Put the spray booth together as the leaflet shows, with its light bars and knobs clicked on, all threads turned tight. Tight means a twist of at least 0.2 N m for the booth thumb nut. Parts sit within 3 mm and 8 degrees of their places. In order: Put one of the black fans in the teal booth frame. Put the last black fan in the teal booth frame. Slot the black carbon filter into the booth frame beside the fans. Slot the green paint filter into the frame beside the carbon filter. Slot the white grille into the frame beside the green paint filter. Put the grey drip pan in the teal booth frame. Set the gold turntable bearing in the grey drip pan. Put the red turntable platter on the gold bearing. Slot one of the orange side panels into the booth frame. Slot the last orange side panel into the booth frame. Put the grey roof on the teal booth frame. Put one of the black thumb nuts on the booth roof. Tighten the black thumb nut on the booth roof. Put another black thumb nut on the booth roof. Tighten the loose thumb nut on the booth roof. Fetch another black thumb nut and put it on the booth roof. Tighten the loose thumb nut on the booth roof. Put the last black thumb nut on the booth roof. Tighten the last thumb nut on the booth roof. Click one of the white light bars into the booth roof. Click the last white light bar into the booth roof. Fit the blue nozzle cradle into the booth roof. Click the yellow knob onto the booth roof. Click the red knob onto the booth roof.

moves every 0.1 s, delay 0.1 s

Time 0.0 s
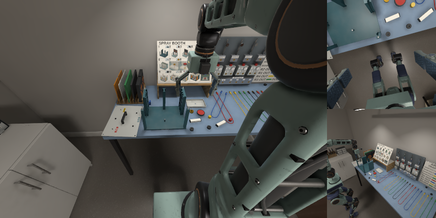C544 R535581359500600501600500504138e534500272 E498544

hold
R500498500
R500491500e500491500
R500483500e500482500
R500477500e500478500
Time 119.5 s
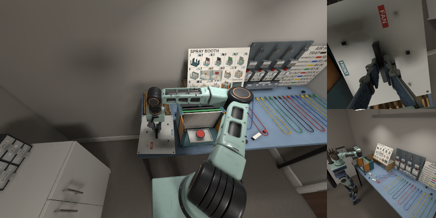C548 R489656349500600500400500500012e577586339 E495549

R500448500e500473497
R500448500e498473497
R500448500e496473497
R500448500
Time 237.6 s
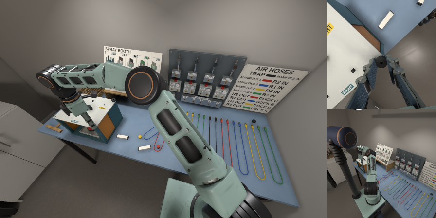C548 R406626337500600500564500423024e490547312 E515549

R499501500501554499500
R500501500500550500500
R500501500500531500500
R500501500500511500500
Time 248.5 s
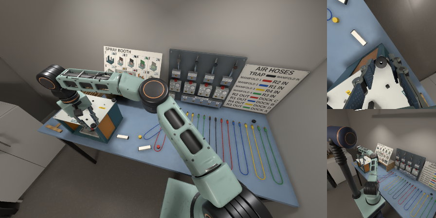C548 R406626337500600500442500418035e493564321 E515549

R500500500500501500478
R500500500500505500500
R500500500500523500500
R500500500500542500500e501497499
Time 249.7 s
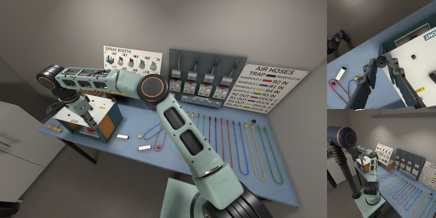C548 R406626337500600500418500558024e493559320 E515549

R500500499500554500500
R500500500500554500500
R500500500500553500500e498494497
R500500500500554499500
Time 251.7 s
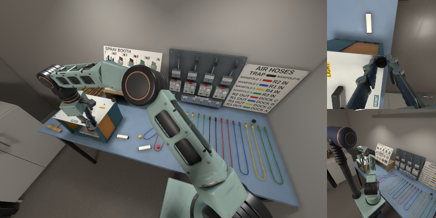C548 R406626337500600500502500400023e489544309 E515549

hold
hold
R500501500500499499511
R500501500500495499500e501504503
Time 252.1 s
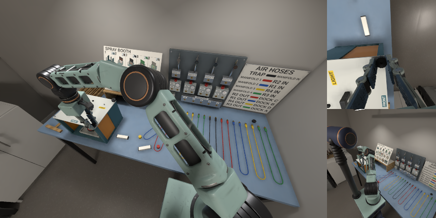C548 R406626337500600500493500400023e489544308 E515549

R500501500500477500500
R500499500500458501500
R500499500500449500500
R500500500500446500500e503508508
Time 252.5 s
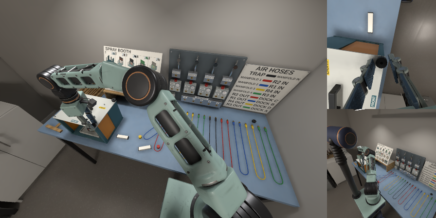C548 R406626337500600500526500404035e490545310 E515549

R500500500500446500500
R500500501500447500500
R500500500499447500500e502509506
R500500500499446500500
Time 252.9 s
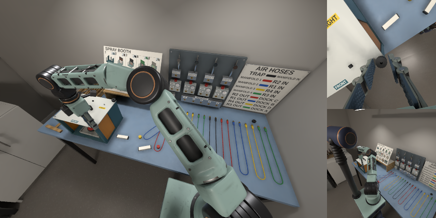C548 R406626337500600500588500453035e491548313 E515549

R500500501500446500500
R500500500500446500500e502508506
R500501499500446500500
R500501501500447500500
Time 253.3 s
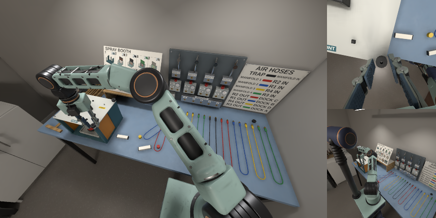C548 R406626337500600500594500533035e492552316 E515549

R500500500499446500500e501509505
R500499500499446500500
R500500500500446500500
R500500499500446500500e501507504
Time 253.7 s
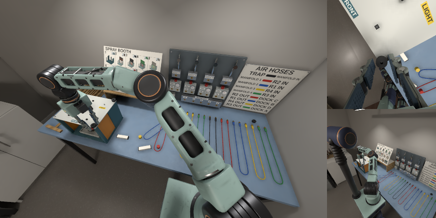C548 R406626337500600500541500591035e492555318 E515549

R500500499500446500500
R500501501500446500500
R500500501500446500500e500507503
R499499500500446500500
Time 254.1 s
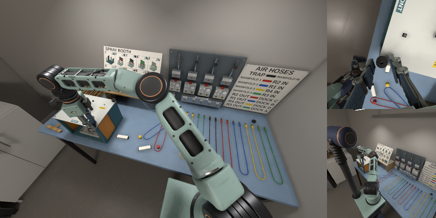C548 R406627337500600500461500592035e493557319 E515549

R500500500500447500500
R500501499500446500500e501507503
R500500500500446500500
R500500500499446500500
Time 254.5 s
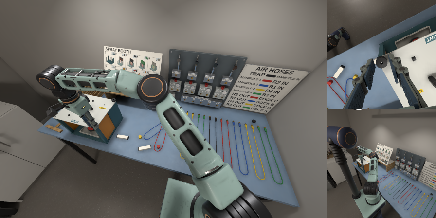C548 R406626337500600500406500535035e493560320 E515549

R500500500499446500500e500507502
R500501500500447500500
R500500500500446501500
R500500499500449501500e501504503
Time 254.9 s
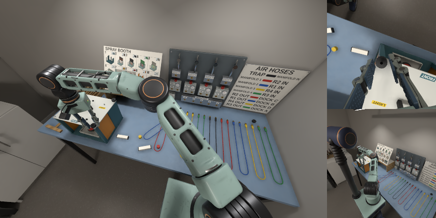C548 R406626337500600500410500456035e493562321 E515549

R500500500500469500500
hold
R500500500500499500500
R500500500
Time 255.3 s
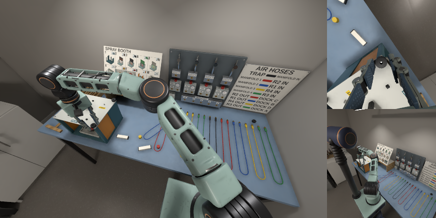C548 R406626337500600500442500419035e493564322 E515549

hold
R500500500500500500478
R500500500500501500500
R500500500500505500500
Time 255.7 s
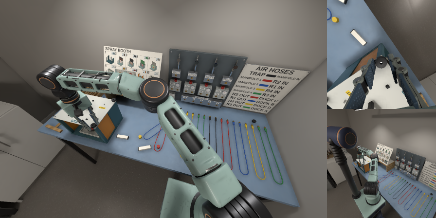C548 R406626337500600500442500419028e493564322 E515549

R499500500500523500500
R499500500500542500500e500498499
R500500500500551500500
R500500500500553500500
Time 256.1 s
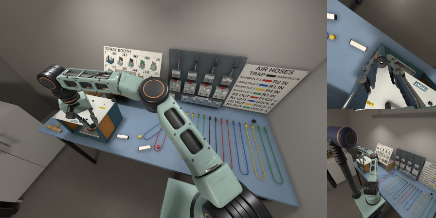C548 R406627337500600500413500451024e493563321 E515549

R500500500501554500500e500496499
R500500500501554500500
R500500500500554500500
R500500500500553500500e498495498
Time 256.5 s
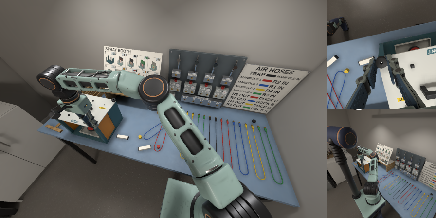C548 R406627337500600500405500530024e493561321 E515549

R500500500500554500500
R500500500500554500500
R500500500500554499500e498496496
R500500500500554499500
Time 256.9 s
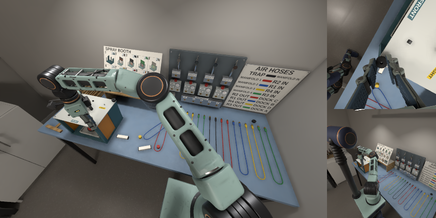C548 R406627337500600500457500590024e493558319 E515549

R500500500500554500500
R500500500500554500500e499494497
R500500500500553500500
R500500499500554500500
